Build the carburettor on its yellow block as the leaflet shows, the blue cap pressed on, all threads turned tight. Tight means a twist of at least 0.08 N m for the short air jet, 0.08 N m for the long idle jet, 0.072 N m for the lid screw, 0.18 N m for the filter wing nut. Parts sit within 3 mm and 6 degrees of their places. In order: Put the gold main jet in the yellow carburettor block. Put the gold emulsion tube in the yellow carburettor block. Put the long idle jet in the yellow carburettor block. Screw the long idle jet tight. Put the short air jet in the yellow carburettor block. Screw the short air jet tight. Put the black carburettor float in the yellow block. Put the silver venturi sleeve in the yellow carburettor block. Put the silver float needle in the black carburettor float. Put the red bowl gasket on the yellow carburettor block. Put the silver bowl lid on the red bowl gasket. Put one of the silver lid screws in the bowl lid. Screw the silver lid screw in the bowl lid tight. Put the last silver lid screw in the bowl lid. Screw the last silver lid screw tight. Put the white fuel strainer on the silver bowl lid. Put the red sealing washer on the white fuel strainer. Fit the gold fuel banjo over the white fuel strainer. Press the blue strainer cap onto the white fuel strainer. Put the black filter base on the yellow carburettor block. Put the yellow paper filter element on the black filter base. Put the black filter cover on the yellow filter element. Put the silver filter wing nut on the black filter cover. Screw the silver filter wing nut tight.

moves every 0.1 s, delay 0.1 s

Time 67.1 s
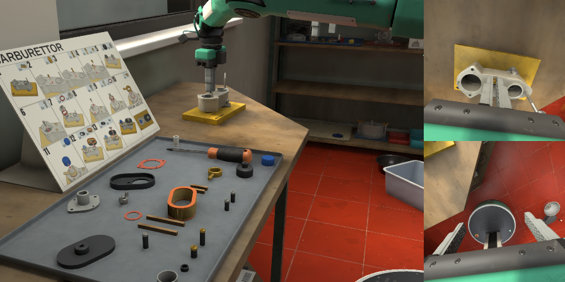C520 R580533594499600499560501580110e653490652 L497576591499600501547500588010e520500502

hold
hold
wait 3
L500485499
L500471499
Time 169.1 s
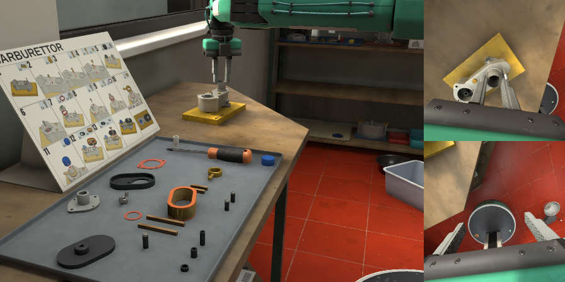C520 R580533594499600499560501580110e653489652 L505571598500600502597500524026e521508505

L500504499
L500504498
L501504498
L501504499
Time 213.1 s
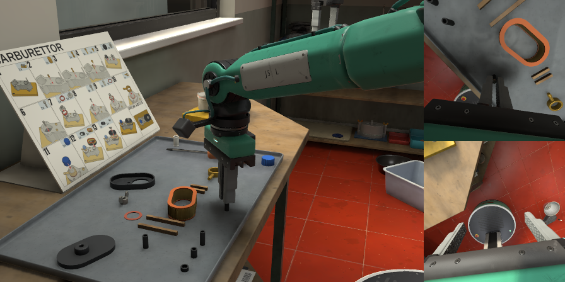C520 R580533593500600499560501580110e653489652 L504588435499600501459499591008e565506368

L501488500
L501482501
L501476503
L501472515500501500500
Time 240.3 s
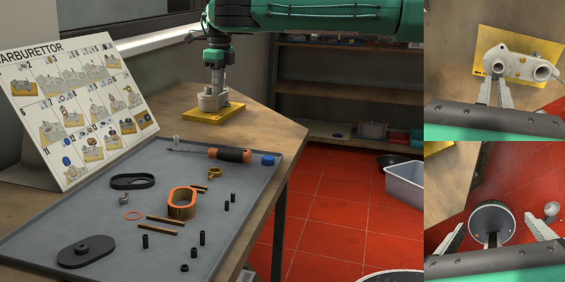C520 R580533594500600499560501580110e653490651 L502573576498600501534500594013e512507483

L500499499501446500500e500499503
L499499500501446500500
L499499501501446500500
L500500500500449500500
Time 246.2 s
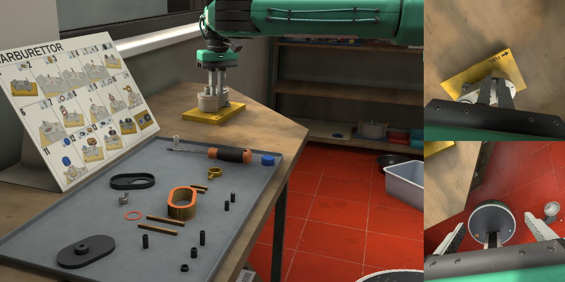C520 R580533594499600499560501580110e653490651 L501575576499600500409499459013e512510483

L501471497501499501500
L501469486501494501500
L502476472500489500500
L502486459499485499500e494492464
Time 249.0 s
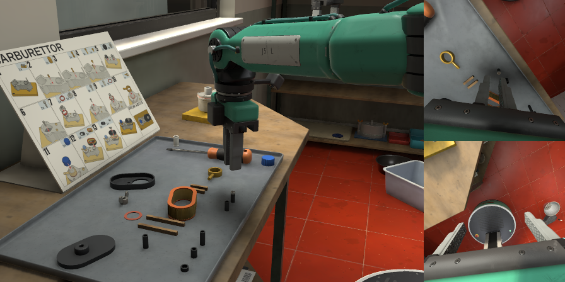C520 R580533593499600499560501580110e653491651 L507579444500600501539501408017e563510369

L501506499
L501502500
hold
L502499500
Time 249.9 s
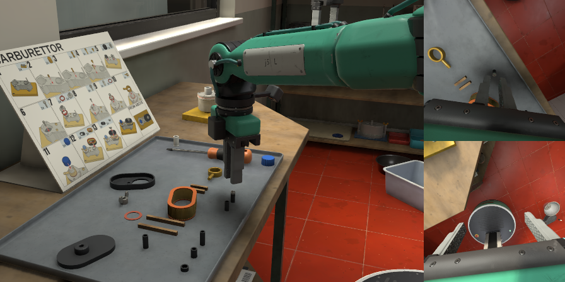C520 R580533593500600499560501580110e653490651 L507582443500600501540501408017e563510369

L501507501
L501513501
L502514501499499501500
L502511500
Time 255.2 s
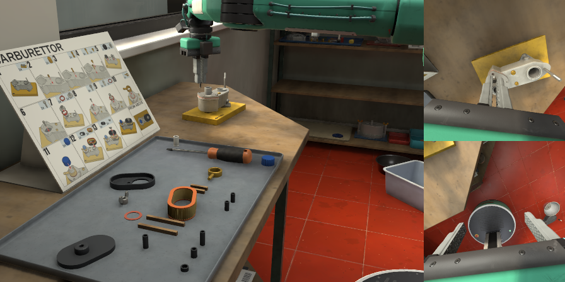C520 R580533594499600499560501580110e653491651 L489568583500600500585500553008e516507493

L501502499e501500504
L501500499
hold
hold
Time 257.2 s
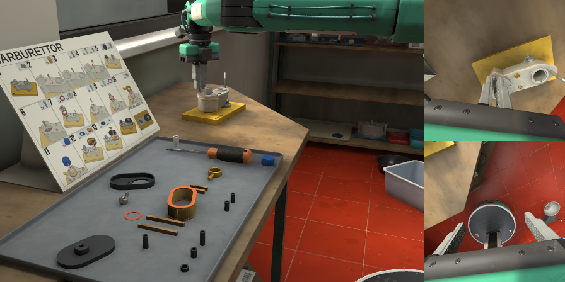C520 R580533594499600499560501580110e653490652 L489572583500600500585500552008e516509493

L501503499501499501500
L501503499
L501503499500500500500
L501503499
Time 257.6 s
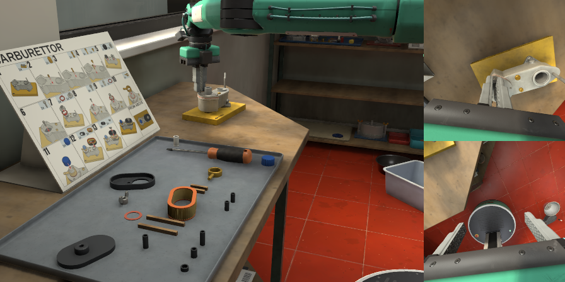C520 R580533594499600499560501580110e653490652 L489574583499600501585500553008e515510492

hold
hold
L500501499500522500500
L500501499500543500500e501502504
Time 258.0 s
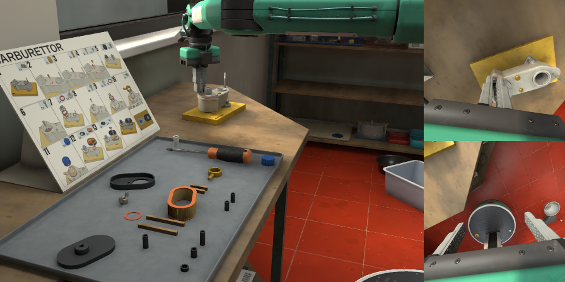C520 R580533594499600499560501580110e653490652 L489574583499600501591500541008e515510493

L500501499500550500500
L500501499499551501500
L500501499500552501500e501501503
L500501499500551500500
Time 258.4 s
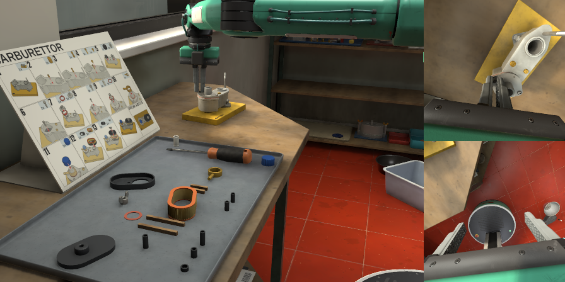C520 R580533594499600499560501580110e653491651 L489574583499600501594501466008e515510493

L500501499500551500500
L500501499500551501500e501502502
L501501499500551501500
L501501499500551501500
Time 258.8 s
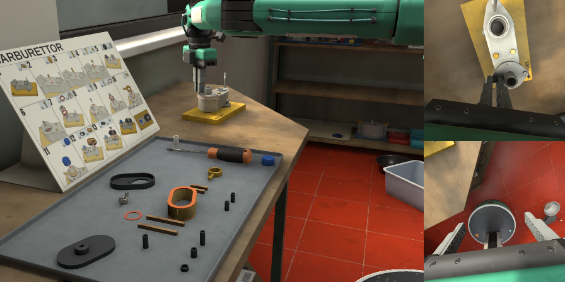C520 R580533594499600499560501580110e653491651 L488574583499600501544501410008e515510493

L501501499499552500500e502504504
L501501499499551500500
L501501499500551500500e501502504
L501501499500551500500
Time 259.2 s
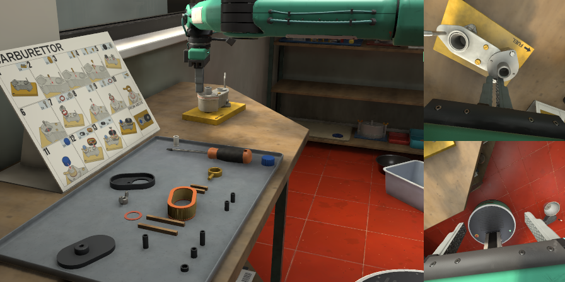C520 R580533594499600499560501580110e653491651 L488574583499600501468501405008e515511493

L501501499500551500500
L501501499500548500500e501502504
Re499499500 L501501499500534500500
L501501498500517500510
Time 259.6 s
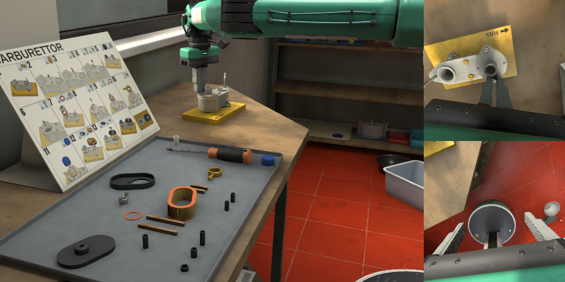C520 R580533594499600499560501580110e653491651 L489574583500600501416500445008e516511493

L501501498500507500506
hold
hold
L501498499500498500500
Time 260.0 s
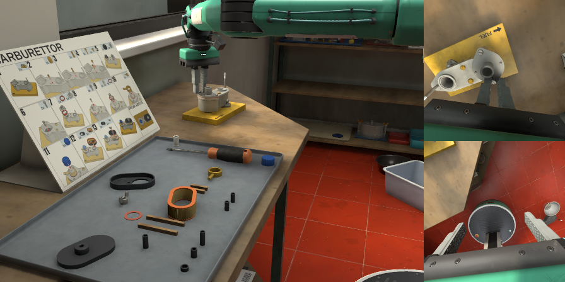C520 R580533594500600499560501580110e653491651 L488575583500600501413500451014e515511493

L500496499500492500500
L500494499500483500500
L500496500500468500500
L499498500500455500500
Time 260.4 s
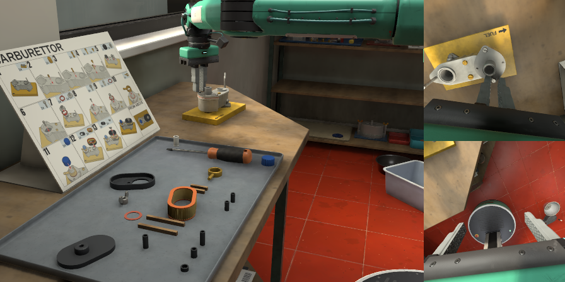C520 R580533594499600499560501580110e653490651 L488574583500600501425500434014e515510493

L499499500500449500500e502501506
L500499500500448500500
L501499499500448500500e501498504
L501499499500447500500
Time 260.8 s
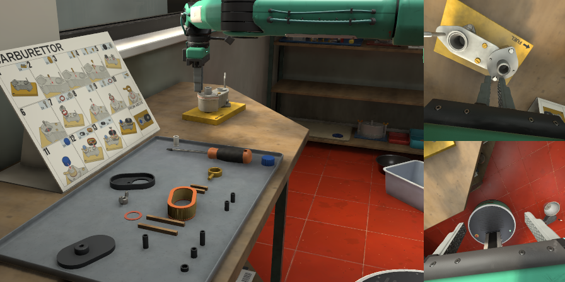C520 R580533594499600499560501580110e653491651 L488574583500600501502501400014e516510493

L500498499500448501500
L501499499500448500500
L501500499501448500500e501500502
L500499499501448500500
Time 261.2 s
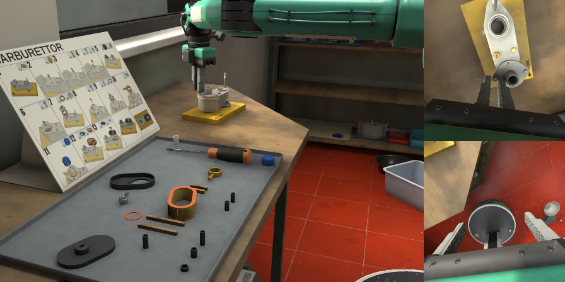C520 R580533594499600499560501580110e653491651 L488574583500600501566501425014e516510493

L501498499500448500500
L501500499500448500500e501500505
L501499499500448500500
L501498499500448500500
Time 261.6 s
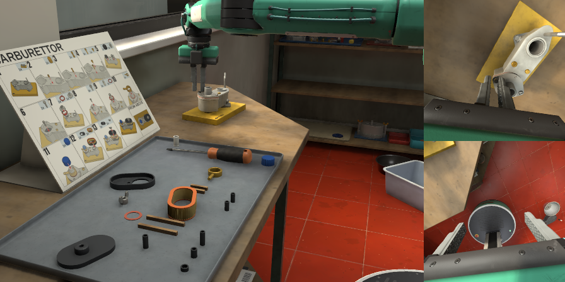C520 R580533594500600499560501580110e653491651 L488574583499600501600501504014e516509493

L501499499501447499500e501501503
L501500499501447500500
L501499498500448500500
L502499498500448500500e501501503
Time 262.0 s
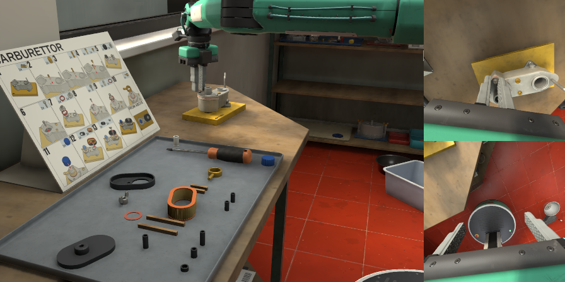C520 R580533594500600499560501580110e653490651 L488574583499600501566500575014e516509493

L502499499500448500500
L502499499501450500500e500499503
L502502498501462500500
L501503498500476500500
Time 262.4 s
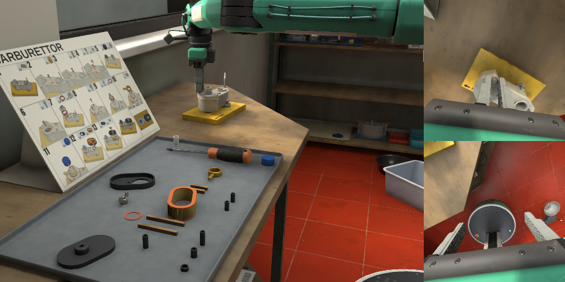C520 R580533594499600499560501580110e653490651 L488574583499600501507499600014e516509493

L501503499500488500500
L501501500500495500500
hold
hold
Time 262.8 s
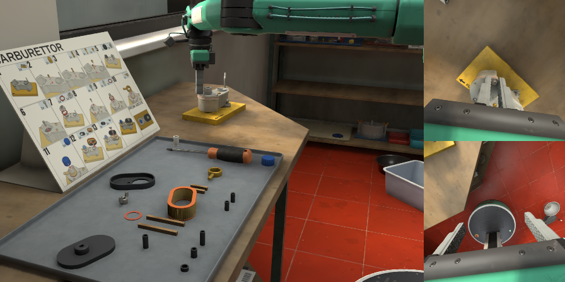C520 R580533594499600499560501580110e653490651 L488575583499600500490499599014e516509493

L501499499501500500487
hold
hold
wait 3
L501499498499521500500
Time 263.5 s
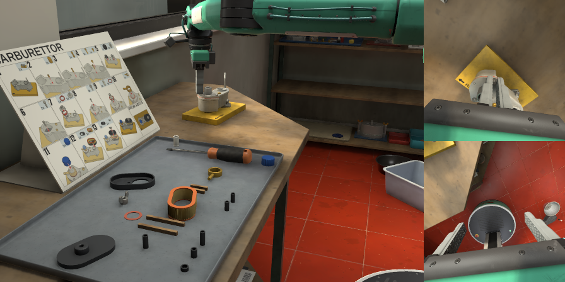C520 R580533594499600499560501580110e653491651 L488575583499600501490499599008e515509493

L501499498499543500500e501500504
L501499498500550500500
L501499498499551500500
L501499498499551500500e502501505
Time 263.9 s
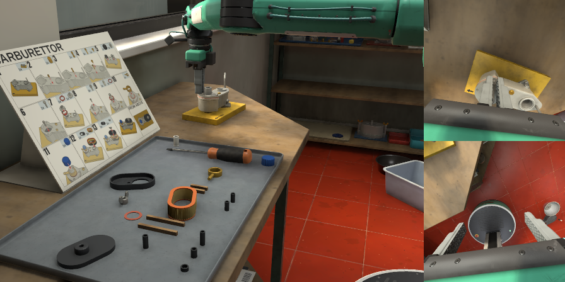C520 R580533594499600499560501580110e653491651 L488575583499600502548499588008e515510493

L501499498499551500500
L501499498500551501500
L501499498500551501500
L500499498499551500500e502502505
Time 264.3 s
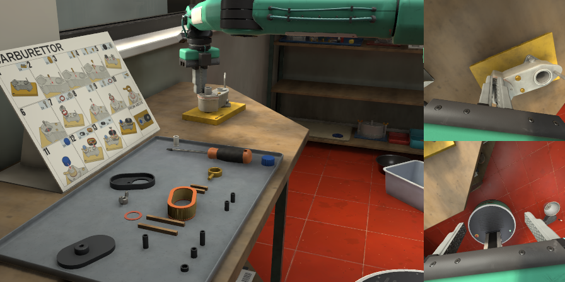C520 R580533594499600499560501580110e653490651 L489575583499600502592500539008e515510492

L500499498499551500500
L500499498499551501500
L500499497500551501500e500500504
Re499499500 L500499498500550501500
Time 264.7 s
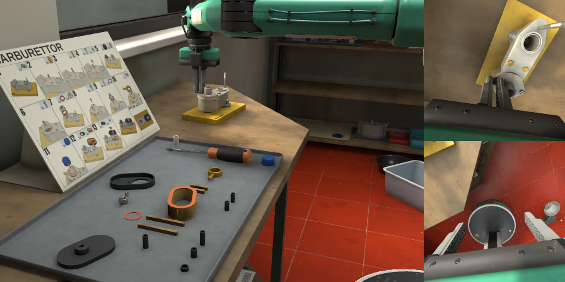C520 R580533594499600499560501580110e653491651 L489575583500600501589501455008e515510493

L500499498500550501500
L500499498500550501500
L500499498500550501500
L500499498500550500500
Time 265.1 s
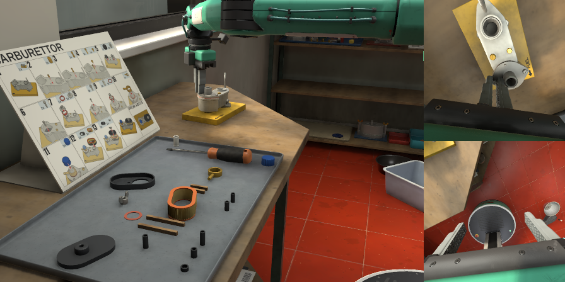C520 R580533594499600499560501580110e653490651 L489575583500600501533501406008e515511493

L500499498500551500500e501500505
L499499498500551501500
L499499498500550501500
L499499498500550501500
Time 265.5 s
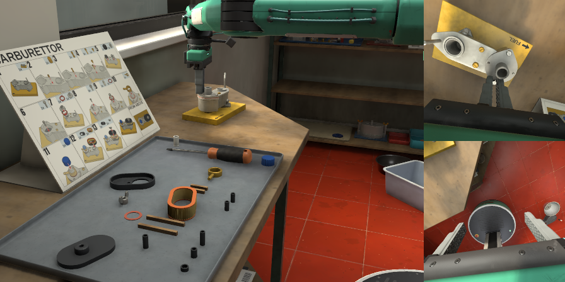C520 R580533594499600499560501580110e653490651 L489575583500600501458501409008e515511493

L500499499500547501500e501501503
L500499499500533500500
L500499499500517500510
L500499499500506501505
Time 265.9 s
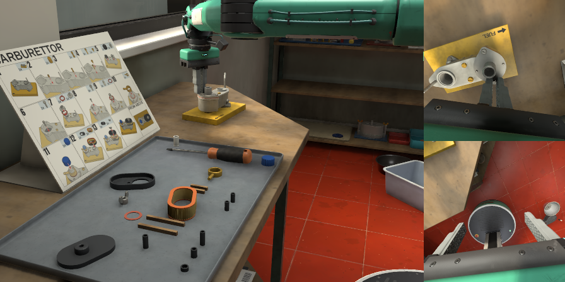C520 R580533594499600499560501580110e653490651 L489575583500600501415500448008e515511493

hold
L501499499500500500500
L501499499500499500500
L500495499500492500500
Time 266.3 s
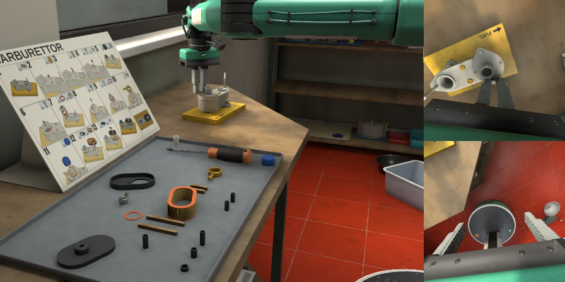C520 R580533594499600499560501580110e653490651 L488575583499600501413500450013e515511493

L500492500500483500500
L500493500501468500500e501497503
L499497500501454500500e501498505
L499498500500449500500
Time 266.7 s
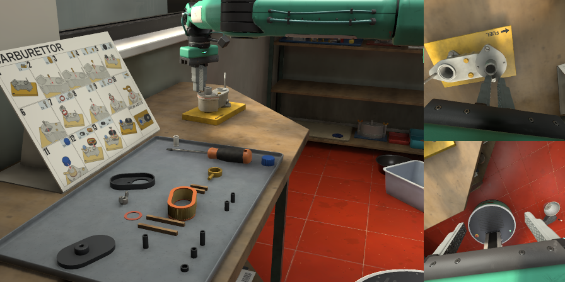C520 R580533594499600499560501580110e653490651 L488573583499600501437501422013e515510493

L500499500500448500500
L500498500500448500500e502501505
L501499498500448500500
L501499499500448500500e502499502
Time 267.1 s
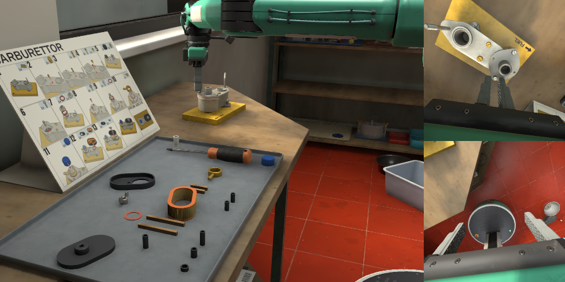C520 R580533594499600499560501580110e653490651 L488573583499600501512501401013e516510493

L501500499500448500500
L501499500501447500500
Re499502500 L501499499501447500500e501500503
L500499498500448500500
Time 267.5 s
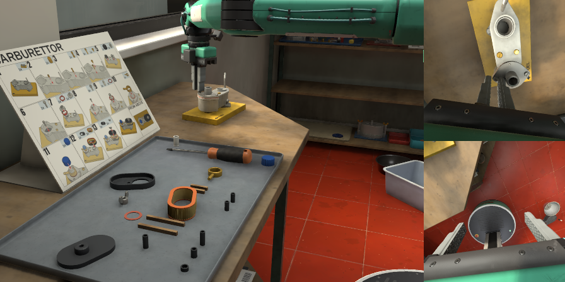C520 R580533594499600499560501580110e653490651 L488573583499600501580501440013e516510493

L501498499500448500500
L501499499500448500500e501499505
L501499499500448500500
L501498499501448500500
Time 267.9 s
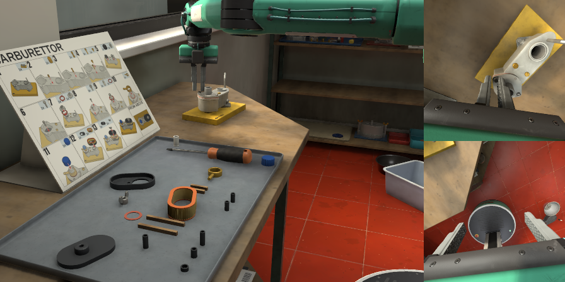C520 R580533594500600499560501580110e653491651 L488573583499600501599501515013e516509493

L501499499501448499500e501501502
L501500498500448499500
L502499499500448500500
L503499499500448500500e500499502
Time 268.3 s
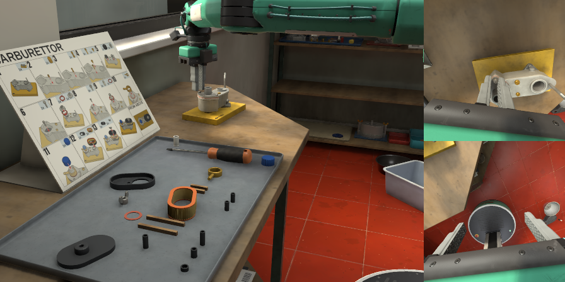C520 R580533594499600499560501580110e653490651 L488573583500600501558500581013e516509493

L503499498501451500500
L502501498501462500500
L501504499500476500500
L501503500500487500500
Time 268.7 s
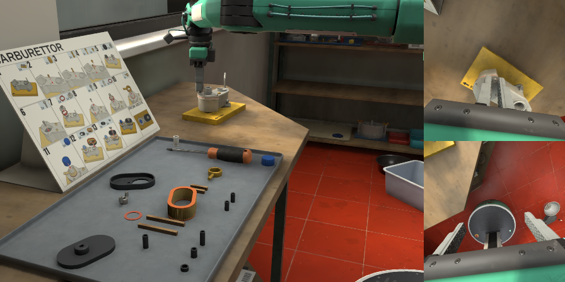C520 R580533594499600499560501580110e653490651 L488574582499600501498499600013e515509493

L501501499500495500500
hold
hold
L501499499500500500487
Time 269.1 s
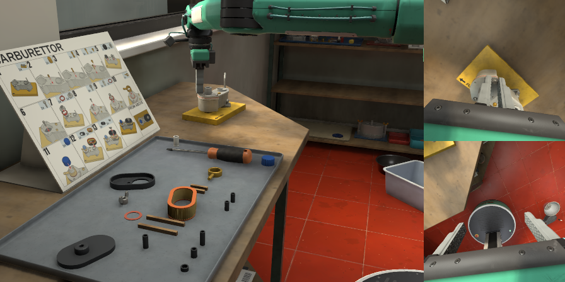C520 R580533594499600499560501580110e653490651 L488575583499600501490499599013e515509493

hold
hold
hold
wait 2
L501499498500521500500e501500503
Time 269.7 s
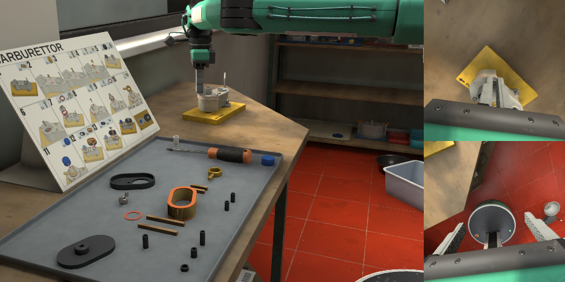C520 R580533594499600499560501580110e653490651 L488575583499600501490499599008e515509493

L501499498500543500500
L501499498500550500500e501502503
L501499498499551500500
L501499498499551501500
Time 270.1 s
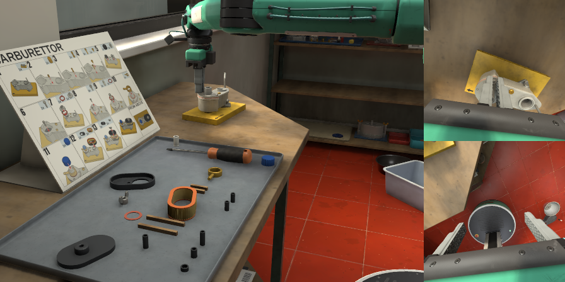C520 R580533594499600499560501580110e653490651 L488575583500600502548499588008e515509493

L501499498499551501500e501502504
L501499498499551500500
L501499498499551500500e502501504
L500499498499551500500
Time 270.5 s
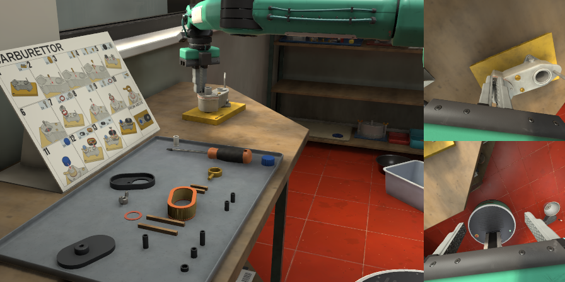C520 R580533594499600499560501580110e653491651 L489575583499600501592500539008e515510493

L500499498500551500500
L500499498500550501500e501501501
L500499498500550501500
L500499498499550501500
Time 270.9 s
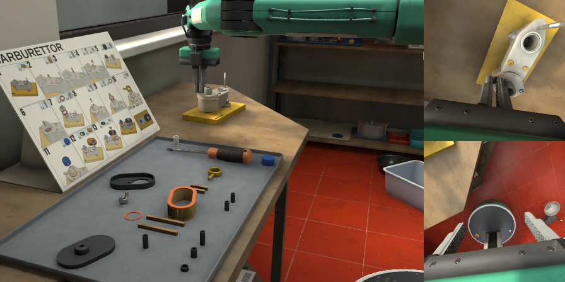C520 R580533594499600499560501580110e653490651 L489575583500600501589501455008e515510493

L500499498499551501500
L500499498500550500500e501501503
L500499498500550500500
L500499498500550501500
